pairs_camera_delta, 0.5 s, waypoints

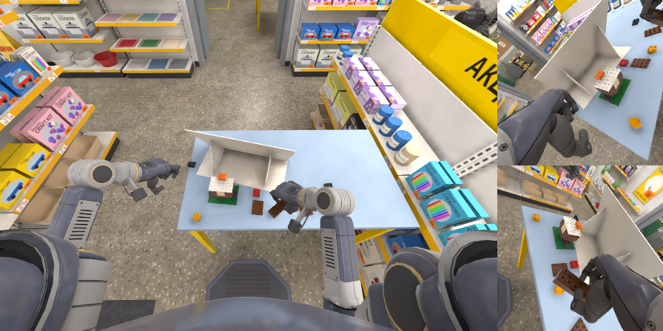R 117 141 640, 1 56 83, -67 -61 42, 8, tips 18 31 107, 18 62 108, 6 45 63, -10 42 56, -22 42 51. L -279 63 632, 0 55 83, -57 68 -45, 24, tips 17 -20 107, 17 -74 108, 6 -44 74, -9 -41 66, -21 -39 60. Base. Head 0 56. Camera 1512, 0 -56 -83

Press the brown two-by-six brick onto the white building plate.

R: position x=-150 y=-38 z=+25 rotation rx=+0.0 ry=+17.3 rz=+26.5 grip=-8 thumb thumb_x=+1 thumb_y=+9 thumb_z=-4 index index_x=+2 index_y=-9 index_z=-5 middle middle_x=+0 middle_y=-1 middle_z=+1 ring ring_x=+0 ring_y=+0 ring_z=+0 little little_x=+1 little_y=-1 little_z=+1 | L: position x=+0 y=-1 z=+1 grip=-1 thumb thumb_x=+0 thumb_y=+0 thumb_z=+0 index index_x=+0 index_y=+0 index_z=+0 middle middle_x=+0 middle_y=+0 middle_z=+0 ring ring_x=+0 ring_y=+0 ring_z=-1 little little_x=+0 little_y=-1 little_z=+0 | base forward=+0 left=+0 turn_left=+0.0
